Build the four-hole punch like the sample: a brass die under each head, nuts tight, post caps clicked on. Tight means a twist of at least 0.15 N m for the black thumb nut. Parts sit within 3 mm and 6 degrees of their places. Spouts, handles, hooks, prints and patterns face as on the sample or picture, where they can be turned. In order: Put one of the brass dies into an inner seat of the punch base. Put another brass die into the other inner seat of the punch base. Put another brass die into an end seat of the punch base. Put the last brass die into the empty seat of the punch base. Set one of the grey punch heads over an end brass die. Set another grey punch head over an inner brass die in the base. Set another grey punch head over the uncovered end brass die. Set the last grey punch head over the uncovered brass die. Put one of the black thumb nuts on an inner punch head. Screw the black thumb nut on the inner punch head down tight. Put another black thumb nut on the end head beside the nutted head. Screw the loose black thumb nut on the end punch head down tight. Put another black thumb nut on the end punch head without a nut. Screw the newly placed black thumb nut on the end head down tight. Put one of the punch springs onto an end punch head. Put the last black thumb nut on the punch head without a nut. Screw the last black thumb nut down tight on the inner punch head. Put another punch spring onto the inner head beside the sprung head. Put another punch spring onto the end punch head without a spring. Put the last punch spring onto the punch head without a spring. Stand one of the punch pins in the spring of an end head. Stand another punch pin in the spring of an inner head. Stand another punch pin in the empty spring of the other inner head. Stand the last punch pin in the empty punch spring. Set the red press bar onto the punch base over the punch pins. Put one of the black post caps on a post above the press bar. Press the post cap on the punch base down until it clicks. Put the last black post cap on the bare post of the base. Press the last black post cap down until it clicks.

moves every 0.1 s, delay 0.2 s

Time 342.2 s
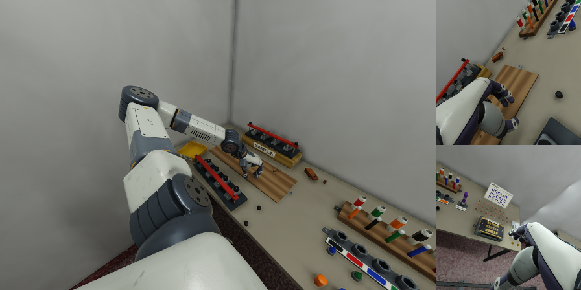C536 R614542140500600500592500539096t515488623i521606624m504606625r487607622l472604602e555558097 L541627358500600500401500484028t515475624i524432626m506432625r490459566l479461560e443542355 E567536

L513521456500508500500
L509526466500506500500
L506526478500505500500
L502520489
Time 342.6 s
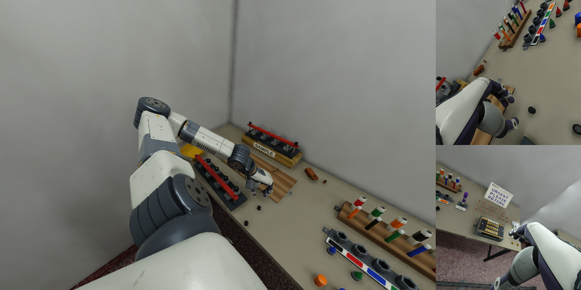C536 R614543140500600500592500539096t515488623i521606624m504606625r487607622l472604602e554558097 L546635340500600500400500496028t515475624i524432626m506432625r490459566l479461560e449552359 E567536

L501512496500502500500
L500506499
hold
hold
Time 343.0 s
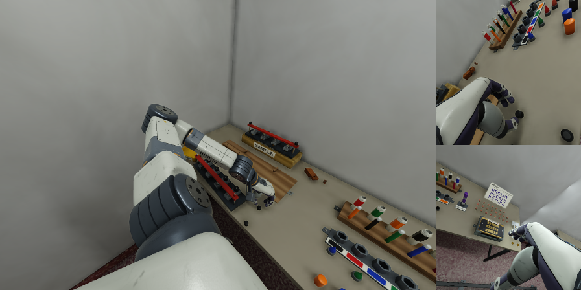C536 R614542140500600500592500539096t515488623i521606624m504606625r487607622l472604602e554558097 L547641337500600500400500499028t515475624i524432626m506432625r490459566l479461560e452556360 E567536

hold
L499506501
L498512502
L498516501
L499514501499500499500t500496500i499506500m500505500
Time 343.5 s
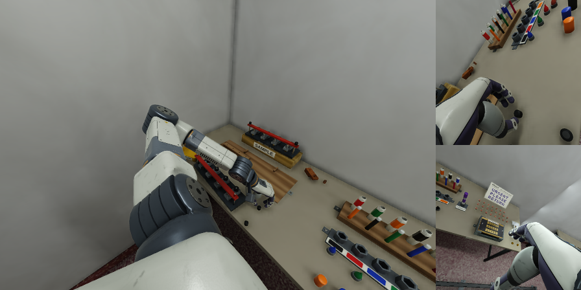C536 R614542140500600500592500539096t515488623i521606624m504606625r487607622l472604602e554558097 L546644338499600500400499499028t515475624i524432626m506432625r490459566l479461560e452557360 E567536

L500512501
L500508500t500496500i500506500m500505500
L500504499t500496500i500506500m500505500
L500501500i500506500m500505500
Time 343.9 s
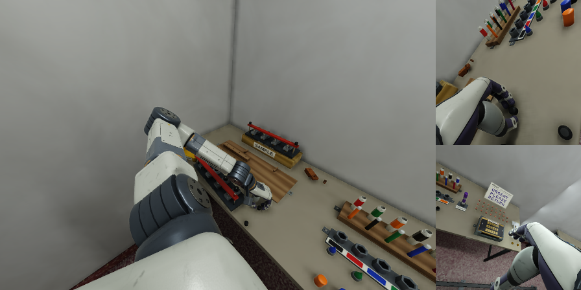C536 R614542140500600500592500539096t515488623i521606624m504606625r487607622l472604602e554558097 L546648338500600499400500499019t515471624i523438626m506437625r490459566l479461560e453559360 E567536

Lt500496500i500506500m500505500
Lt500501500i500503500m500505500
Li500501499m500505500
Lm500505500
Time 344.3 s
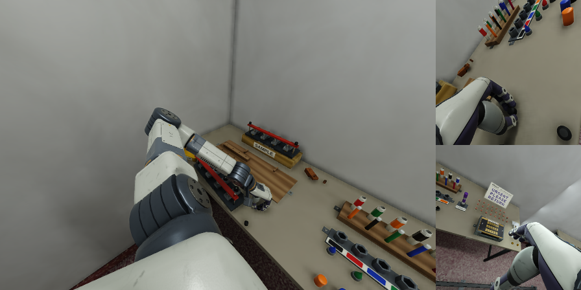C536 R614543140500600500592500539096t515488623i521606624m504606625r487607622l472604602e554558097 L546649338500600499400500499012t515469625i524442626m506443626r490459566l479461560e453560360 E567536

Lt500496499i500503499m500501499
Lt500490498i499506499m500501498r500500499l500500498
Li499505499r500500497l501500497
Li499505499m500503499
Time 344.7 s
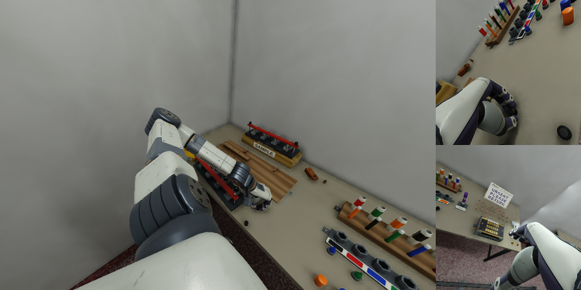C536 R614542140500600500592500539096t515488623i521606624m504606625r487607622l472604602e554558097 L546649338500600499400500499011t515470624i524444626m506445625r490459565l479461559e453560360 E567536

Lt501491498i499506498m500504499r500500497l501499497
L500496500t502490497m500505498r500500497
L500488500l500500498
L499476504t502489497i498506498r499500497l500500498
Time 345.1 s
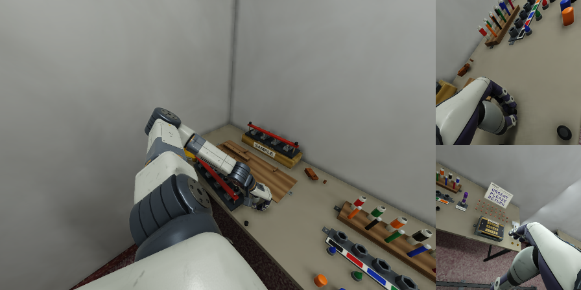C536 R614542140500600500592500539096t515488623i521606624m504606625r487607622l472604602e554558097 L546648338500600499400500499009t515468624i525444626m506445625r491459562l479460556e453559360 E567536

L498463510i498507497l500500498
L495458522500499500500r500499497l500499498
L492460534l500499498
L490469544500499500500t501488496i498508497r500499498e483476489
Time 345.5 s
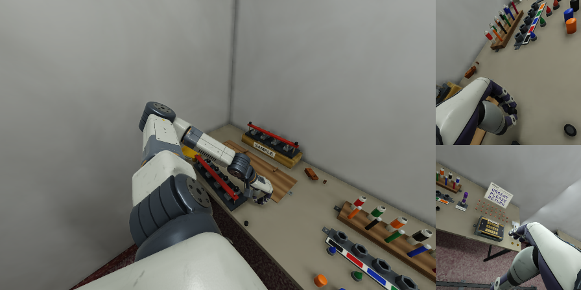C536 R614543140500600500592500539096t515488623i521606624m504606625r487607622l472604602e554558097 L545635342500600500400500499009t515468624i524444626m506445625r490459559l479460553e448550358 E567536

L489477549l500499499
L486482552500499500500r499499499l500499499
L484486553t502487497m500505498
L482488553500499500500t502486496i497509497r500499499
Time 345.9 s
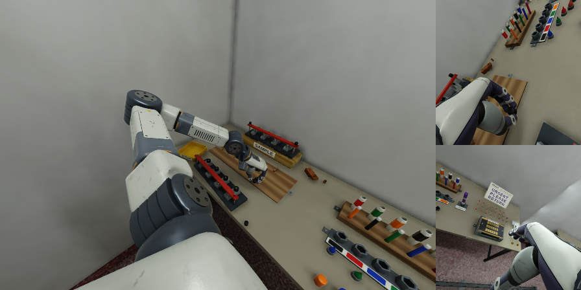C536 R614542140500600500592500539096t515488623i521606624m504606625r487607622l472604602e554558097 L540624362500600500400500497008t515468624i525445625m506445625r490458557l478459552e442542354 E567536

L480490551500499500500r500499499
L475492549
L471493548500499500500
L467495544501498500500
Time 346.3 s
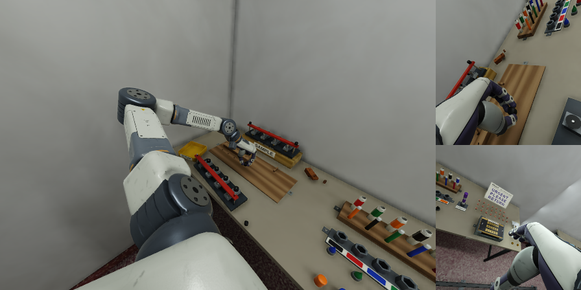C536 R614543140500600500592500539096t515488623i521606624m504606625r487607622l472604602e554558097 L532620383500600500400500496009t515468624i524444626m507445625r490457556l478458551e439541352 E567536

L462496540501498501500
L455497534500498501500
L451498527
L448499520501499500500
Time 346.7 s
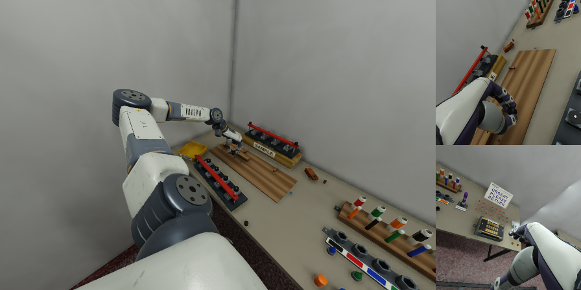C536 R614542140500600500592500539096t515488623i521606624m504606625r487607622l472604602e554558097 L516618400500600500400500493009t515468624i524444626m507445625r490457556l478458551e436541350 E567536

L446501513501499500500
L445502507
L443503504500499500500e479503483
L447505501e479508483
